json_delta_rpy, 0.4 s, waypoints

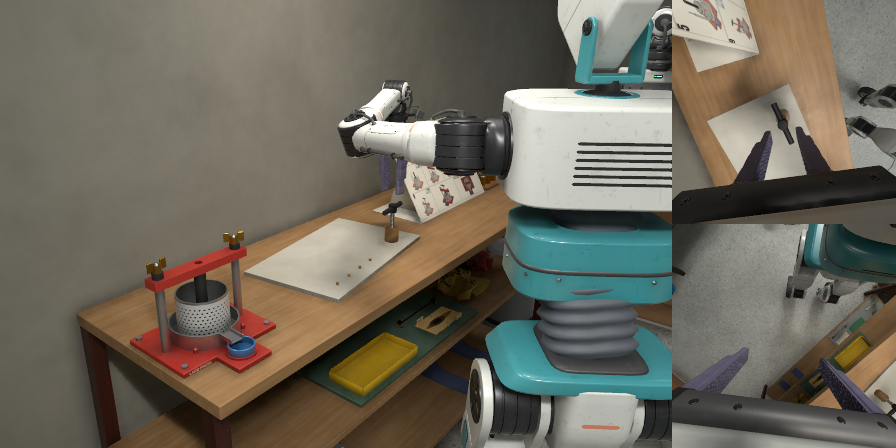R 350 -200 351, 0 0 -100, 0 100 0, 128. L 585 331 170, -1 0 -100, -69 -72 1, 44. Base. Camera -948 401 645, 93 5 -36, 6 -100 0

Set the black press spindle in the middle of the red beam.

{"right": {"position": {"x": -0.2, "y": 0.3, "z": 0.1}}, "left": {"position": {"x": 6.5, "y": -4.6, "z": -13.3}, "rotation": {"roll": 0.1, "pitch": -0.5, "yaw": 0.7}}, "base": {"forward": 0.1, "left": -0.1, "turn_left": 0.0}}
